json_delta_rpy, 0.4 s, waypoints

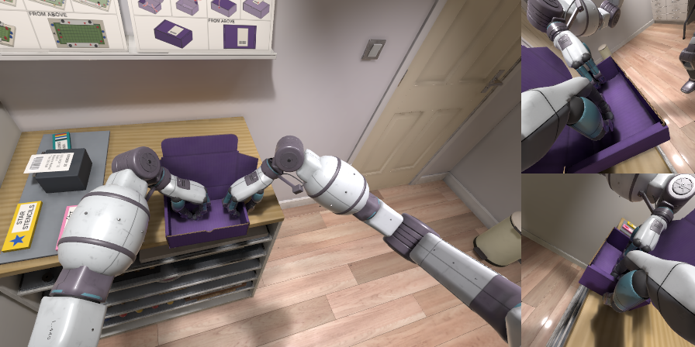R 720 -37 909, -1 0 -100, 26 97 -1, 8, tips 22 52 151, 29 80 153, 6 81 153. L 779 115 902, 0 0 -100, 24 97 0, 0, tips 22 -51 151, 29 -69 153, 6 -72 153. Base. Camera 330 243 1630, 52 -42 -74, -50 -86 14

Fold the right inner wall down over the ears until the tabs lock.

{"right": {"position": {"x": 2.9, "y": 3.7, "z": 2.7}, "rotation": {"roll": 0.2, "pitch": 0.0, "yaw": 0.0}, "grip": 0.00, "thumb": {"thumb_x": 2.1, "thumb_y": 23.0, "thumb_z": -9.4}, "index": {"index_x": 0.0, "index_y": -11.0, "index_z": -3.2}, "middle": {"middle_x": -0.2, "middle_y": -5.4, "middle_z": -1.2}}, "left": {"position": {"x": -0.3, "y": 1.6, "z": -18.4}, "rotation": {"roll": 0.1, "pitch": 0.2, "yaw": 0.0}, "grip": 0.08, "thumb": {"thumb_x": -0.8, "thumb_y": 7.4, "thumb_z": 2.2}, "index": {"index_x": 0.1, "index_y": -4.7, "index_z": 1.7}, "middle": {"middle_x": -0.2, "middle_y": -1.2, "middle_z": 0.7}}, "base": {"forward": 0.0, "left": -0.1, "turn_left": 0.0}}
